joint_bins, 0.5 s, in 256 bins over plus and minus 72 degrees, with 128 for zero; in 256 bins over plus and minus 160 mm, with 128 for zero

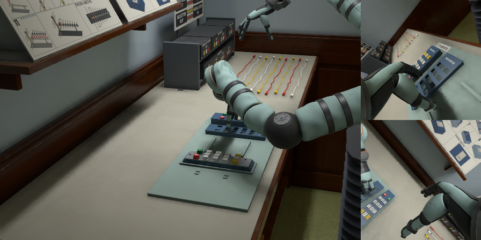R joints 127 71 -81 113 -123 98 -138, 517 -136 1095, 0 0 -100, 100 0 0, 81, tips 13 -10 103, 18 89 104, 3 90 105. L joints 72 38 -40 84 119 -94 -14, 556 54 867, 0 -1 -100, 4 100 -1, 66, tips 13 -1 105, 18 -79 106, 3 -80 105. Torso joints 162. Base. Camera 284 1442 1429, 28 -89 -37, -96 -30 -2

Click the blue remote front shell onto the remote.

128 128 128 128 128 128 128 255 128 128 128 128 128 128 128 128 128 130 124 125 130 124 131 133 206 128 129 128 128 128 128 128 128 129 128 128 128 128
